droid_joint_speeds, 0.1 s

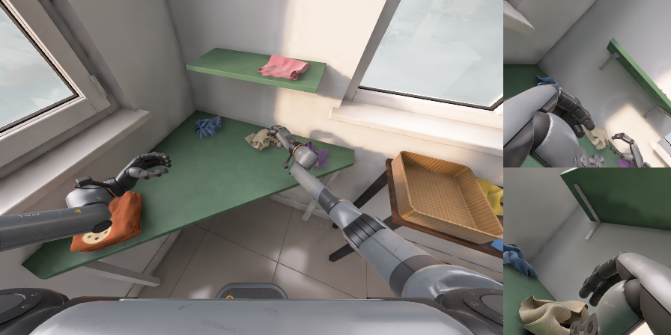R joints 32 20 -32 53 -10 19 43, 762 -98 849, 64 42 -64, 54 34 77, 31, tips 17 23 123, 26 71 125, 6 71 125, -15 71 121. L joints 31 101 -81 117 61 47 96, 491 293 968, 18 -98 -9, -98 -19 0, 34, tips 17 -21 124, 26 -71 125, 6 -72 125, -15 -72 121. Torso joints 646. Base. Head 0 50. Camera 127 0 1396, 64 0 -77, 0 -100 0

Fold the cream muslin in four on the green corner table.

[0.32, -0.21, -0.02, -0.52, 0.12, 0.14, -0.11, 0.68, 0.000, 0.000, 0.000, 0.000, 0.000, 0.000, 0.000, 0.000, 0.000, 0.000, 0.000, 0.000, 0.00, 0.00, 0.00, 0.00, 0.00, 0.00, 0.00, 0.65, 0.000, 0.000, 0.000, 0.000, 0.000, 0.000, 0.000, 0.000, 0.000, 0.000, 0.000, 0.000, 0.000, 0.000, 0.000, 0.00, 0.00, 0.00]
